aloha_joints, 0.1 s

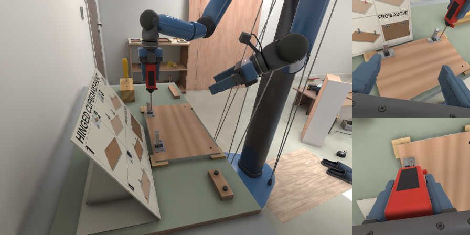R joints -19 31 71 -1 -103 -63, 591 -47 201, 0 -1 -100, -99 14 0, 46. L joints 34 -9 120 52 -90 115, 461 260 267, 62 -53 -57, -65 -76 0, 94. Torso joints 819. Base. Camera 821 769 483, -35 -80 -49, -92 38 4
[0.595, -0.157, 2.086, 0.911, -1.566, 2.015, 1.00, -0.324, 0.546, 1.242, -0.014, -1.792, -1.107, 0.49, 0.819, 0.000, 0.000, 0.000]

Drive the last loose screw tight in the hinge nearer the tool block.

[0.590, -0.152, 2.082, 0.908, -1.564, 2.020, 1.00, -0.323, 0.541, 1.216, -0.014, -1.761, -1.107, 0.39, 0.818, 0.000, 0.000, 0.000]
